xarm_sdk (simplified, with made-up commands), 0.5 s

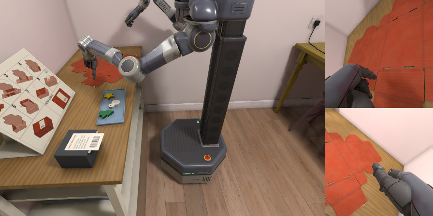R 400 -413 973, 0 0 -100, 100 1 0, 0, tips 64 95 79, 23 81 105, 5 84 111, -13 78 106, -31 69 91. L 633 -50 815, 17 4 -98, -23 97 0, 72, tips 15 12 123, 15 -105 124, 6 -44 75, -10 -40 66, -21 -39 60. Base. Camera 240 919 1310, -1 -78 -63, -100 3 -2
right.set_servo_cartesian([400.2, -413.0, 973.0, 179.8, -0.2, 90.4])
right.set_gripper_position(0)
right.move_thumb(64.4, 95.4, 79.3)
right.move_index(23.3, 80.5, 105.0)
right.move_middle(4.5, 83.8, 111.2)
right.move_ring(-13.3, 78.0, 105.5)
right.move_little(-31.5, 68.6, 91.4)
left.set_servo_cartesian([632.6, -49.7, 815.3, 179.9, 10.0, -167.0])
left.set_gripper_position(636)
left.move_thumb(15.2, 12.3, 123.0)
left.move_index(14.9, -105.5, 123.6)
left.move_middle(6.4, -43.5, 74.6)
left.move_ring(-9.6, -40.4, 66.2)
left.move_little(-21.4, -39.3, 59.7)
base.move(0.0, 0.0, 0.0)

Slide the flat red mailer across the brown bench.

right.set_servo_cartesian([517.6, -377.5, 940.7, 173.1, -0.8, 104.7])
right.move_index(23.4, 80.4, 105.0)
right.move_middle(4.5, 83.7, 111.1)
right.move_ring(-13.0, 78.2, 106.2)
right.move_little(-32.2, 68.7, 91.3)
left.set_servo_cartesian([633.1, -49.7, 814.9, 179.9, 10.0, -167.0])
left.set_gripper_position(635)
left.move_thumb(15.1, 12.0, 123.1)
left.move_index(14.8, -105.7, 124.1)
left.move_middle(6.5, -43.5, 74.5)
left.move_ring(-9.7, -40.5, 66.2)
left.move_little(-21.2, -39.3, 59.5)
base.move(-0.1, -0.1, 0.0)
